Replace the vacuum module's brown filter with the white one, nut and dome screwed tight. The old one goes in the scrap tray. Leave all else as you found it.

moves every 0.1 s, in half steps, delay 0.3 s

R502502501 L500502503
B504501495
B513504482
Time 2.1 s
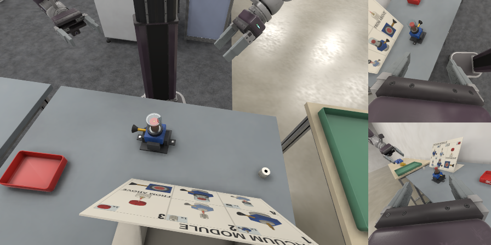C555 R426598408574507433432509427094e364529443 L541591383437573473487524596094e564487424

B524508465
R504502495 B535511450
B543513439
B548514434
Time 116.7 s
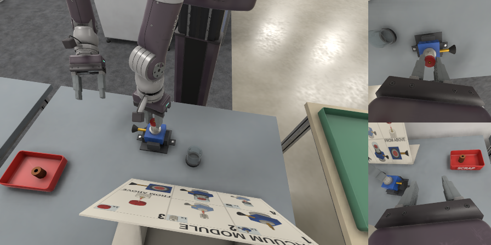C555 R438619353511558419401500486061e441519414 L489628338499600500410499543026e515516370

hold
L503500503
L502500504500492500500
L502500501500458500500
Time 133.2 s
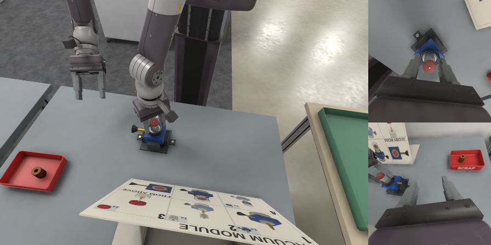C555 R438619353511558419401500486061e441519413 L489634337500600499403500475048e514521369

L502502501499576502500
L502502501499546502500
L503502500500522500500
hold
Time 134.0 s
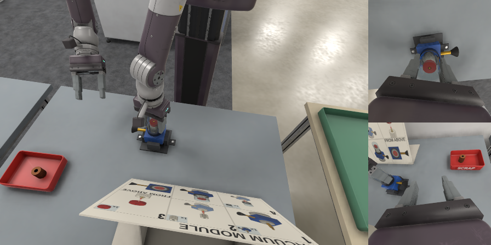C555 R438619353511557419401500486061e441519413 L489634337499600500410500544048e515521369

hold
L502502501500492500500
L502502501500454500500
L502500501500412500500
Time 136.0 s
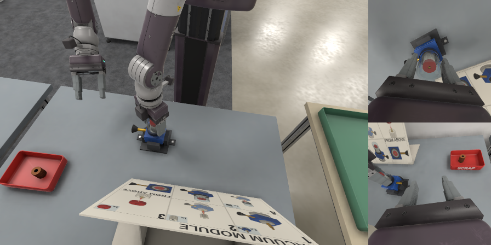C555 R438619353511558419401500486061e441519414 L489634337501600500584499446059e514521369

L502500501499388502500
L502502501500390500500
L502502501500390500500
L502500501500388500500
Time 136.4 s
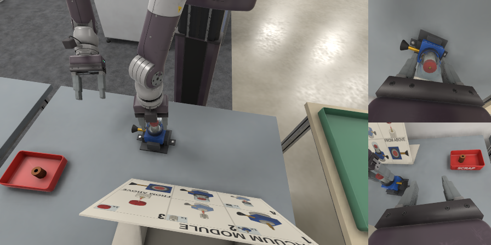C555 R438619353511558419401500486061e441519414 L489634337500600501594500535059e515521369

L502500501500388500500
L503502500500390500500
L503502500500390500500
L502500501498394499500
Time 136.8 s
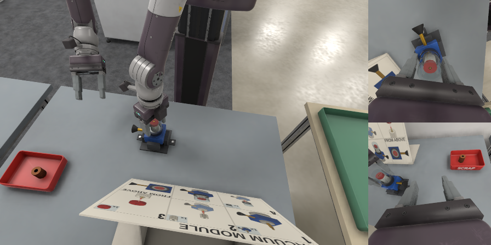C555 R438619353511558419401500486061e441519414 L488634337500600501538499593059e515521369

L502500501498420499500
L502502501499452502500
L502502501499478502500
L502500501500494500500
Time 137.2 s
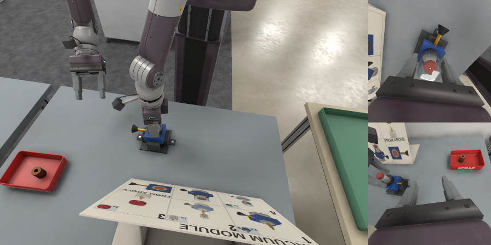C555 R438619353511558419401500486061e441519414 L489634337500600501472499596059e515521369

hold
L503502503500502500484
hold
L503502500
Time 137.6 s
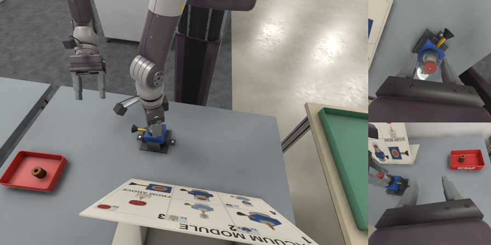C555 R438619353511558419401500486061e441519414 L488634337499600501466499594059e515521369

hold
L503502500500508500493
L503502500500546500504
L503502500500586500500
L503502500500606500500
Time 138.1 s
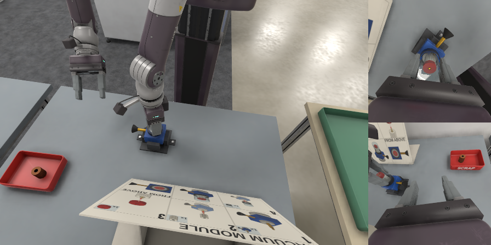C555 R438619353511557419401500486061e441519414 L489634337499600500468499595048e515521369

L503502500500612500500
L503502500500614500500
L503502500500612500500
L501502498500612500500
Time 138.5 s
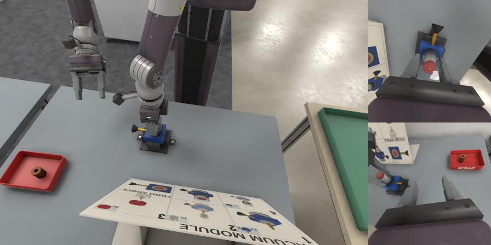C555 R438619353511557419401500486061e441519413 L489634338500600501539500592048e515521369

L501502498500614500500
L501502498500612500500
L501502498500612500500
L501502498498612499500
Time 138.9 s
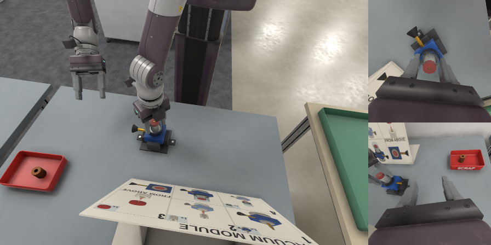C555 R438619353511558419401500486061e441519413 L489634338500600501590500544048e515521369

L501502498498614499500
L503502497499614502500
L503502497499612502500
L501502498497612500500
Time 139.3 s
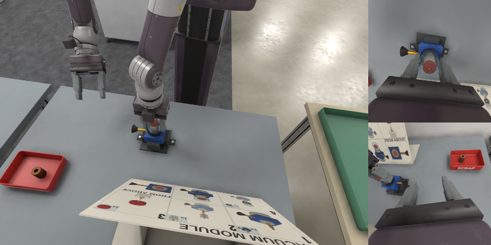C555 R438619353511557419401500486061e441519413 L489634338501600501589500454048e514522369

L501502498498612499500
L501502498498612499500
L501502498499612502500
L501502498499612502500
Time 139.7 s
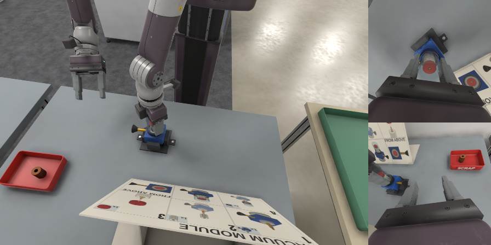C555 R438619353511558419401500486061e441519413 L489634338500600500536500407048e514521369

L500502500497612500500
L500502500497612500500
L500502500500612500500
L500502500499612502500
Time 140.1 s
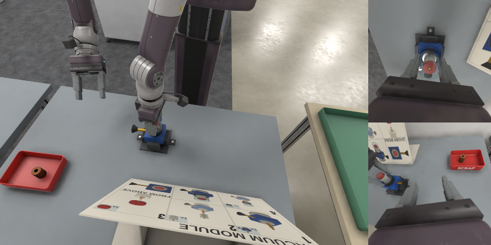C555 R438619353511558419401500486061e441519413 L489634337500600500456500410048e514521369

L500502500499612502500
L500502500500610500500
L502502501499606502500
L502502501499580502500
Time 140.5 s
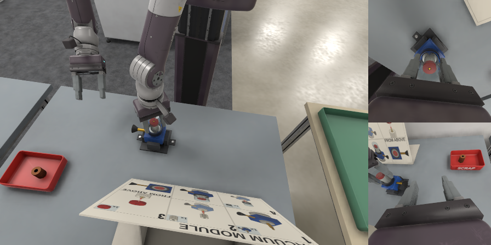C555 R438619353511558419401500486061e441519413 L489634337500600500404500473048e514521369

L502502501500546500500
L503500500500522500500
hold
hold
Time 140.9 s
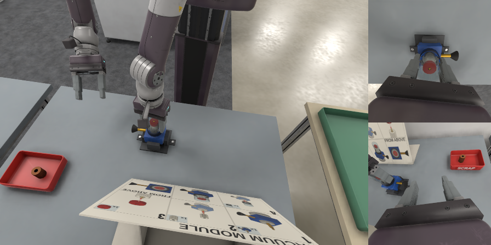C555 R438619353511558419401500486061e441519413 L489634337500600500407500538048e514521369

L502500501500498500510
hold
hold
hold
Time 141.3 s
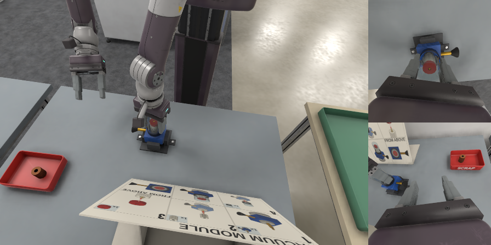C555 R438619353511558419401500486061e441519414 L489634337500600500410500543048e515521369

L502502501500494500500
L503502500499456502500
L503502500499412502500
L502502501500392500500
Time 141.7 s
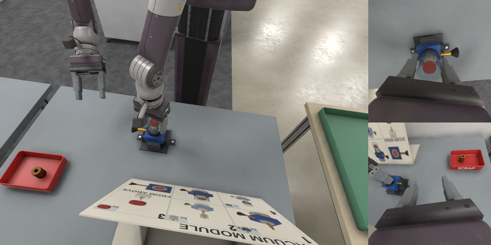C555 R438619353511558419401500486061e441519414 L488634337500600500409500541058e514521369

L503502503500390500500
L502500501500388500500
L502500501500388500500
L502500501500388500500
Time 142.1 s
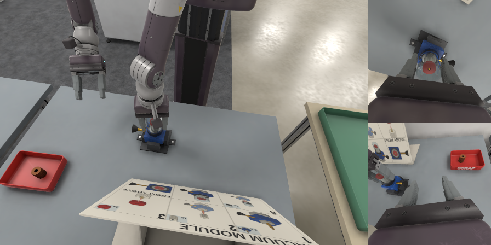C555 R438619353511558419401500486061e441519414 L489634337500600499404499471058e514521369

L503502503500390500500
L504502501500388500500
L503502500500390500500
L502500501500390500500
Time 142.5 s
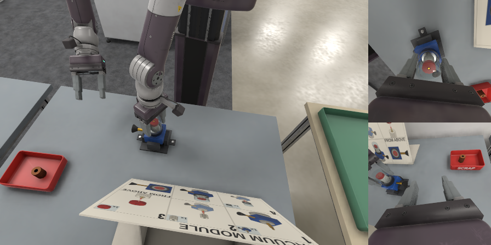C555 R438619353511558419401500486061e441519414 L489634337500600499457499410058e514521369

L502500501500388500500
L503500503500388500500
L503500503500388500500
L502502501500390500500
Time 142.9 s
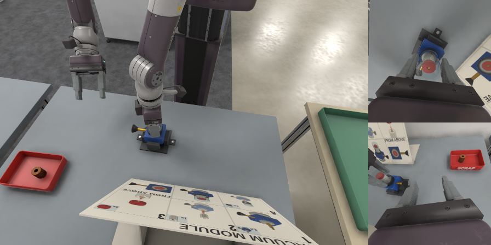C555 R438619353511558419401500486061e441519414 L489634337501600500537499407058e514521369

L502502501500390500500
L502502501500388500500
L502500501500388500500
L502500501500388500500
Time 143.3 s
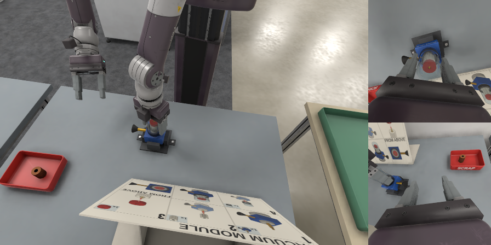C555 R438619353511558419401500486061e441519414 L489634337501600500593499464058e514522369

L503500503500390500500
L503502503500388500500
L502502501499390502500
L502500501499390502500
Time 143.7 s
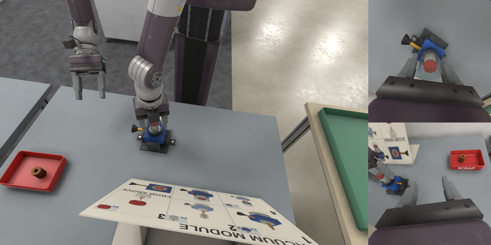C555 R438619353511558419401500486061e441519414 L489634337501600501585499553058e515521369

L502500501500388500500
L502500501500388500500
L503502500498394499500
L503502500498422499500
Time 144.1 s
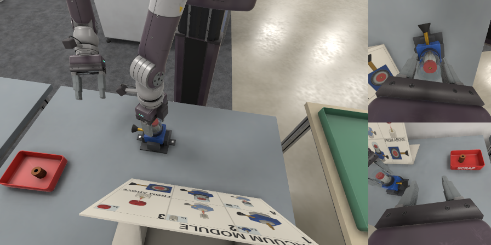C555 R438619353511558419401500486061e441519414 L489634337499600501528499596058e515521369

L502500501500454500500
L502500501500478500500
hold
hold
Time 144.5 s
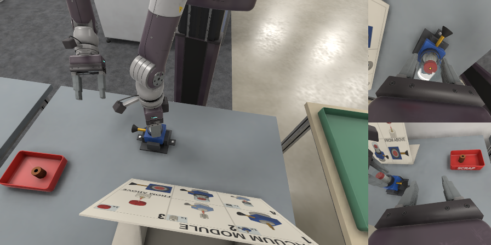C555 R438619353511558419401500486061e441519414 L489634337500600501470499595058e515521369

L502502501499500502485
hold
L502500501
hold
hold
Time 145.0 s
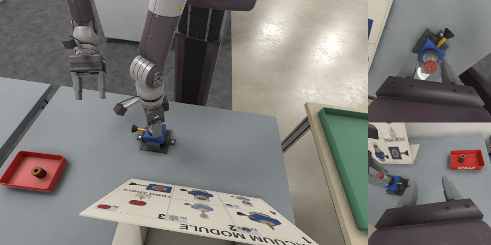C555 R438619353511558419401500486061e441519414 L489634337499600500466500594058e515521369

hold
hold
hold
L503502500500508500494
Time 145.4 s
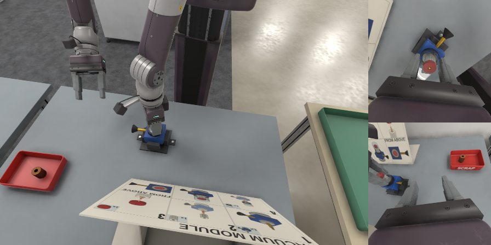C555 R438619353511557419401500486061e441519414 L488634337499600500467500594048e515521369

L503502500500546500500
L503502500500588500500
L503502500500608500500
L503502500501612498500
L503502500501612498500
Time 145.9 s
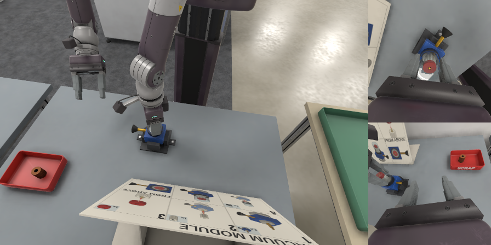C555 R438619353511557419401500486061e441519413 L488634338499600500499500600048e515521369

L503502500500612500500
L503502500500612500500
L504502498500614500500
L504502498500614500500
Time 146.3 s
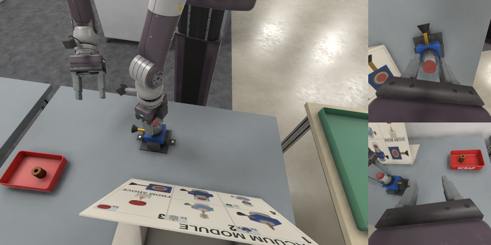C555 R438619353511558419401500486061e441519413 L488634338500600501565500576048e515521369

L501502498498612499500
L501502498498612499500
L503502497500612500500
L503502497500612500500
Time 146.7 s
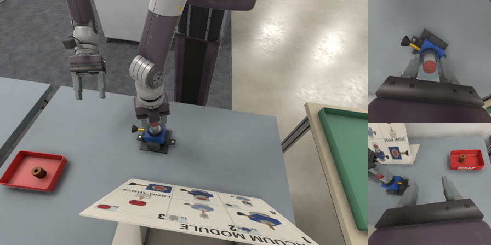C555 R438619353511557419401500486061e441519413 L489634338500600501600500503048e515521369

L501502498498612499500
L501502498497614500500
L501502498499614502500
L501502498500612500500
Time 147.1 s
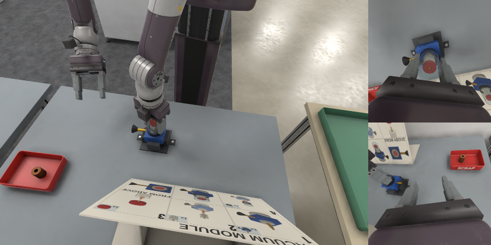C555 R438619353511558419401500486061e441519413 L489634338501600501563500422048e514521369

L501502498498612499500
L501502498497612500500
L501502498499612502500
L500502500500612500500
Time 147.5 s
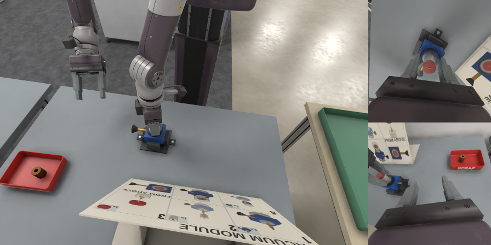C555 R438619353511558419401500486061e441519413 L489634337501600500496500400048e514521369

L500502500499612502500
L500502500499612502500
L500502500499612502500
L502502501500612500500
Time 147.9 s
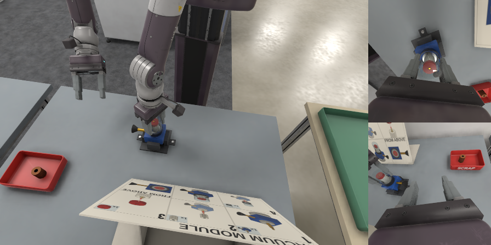C555 R438619353511558419401500486061e441519413 L489634337500600500423500436048e514521369

L502502501500606500500
L502502501502578501500
L503502500502548501500
L503502500500522500500
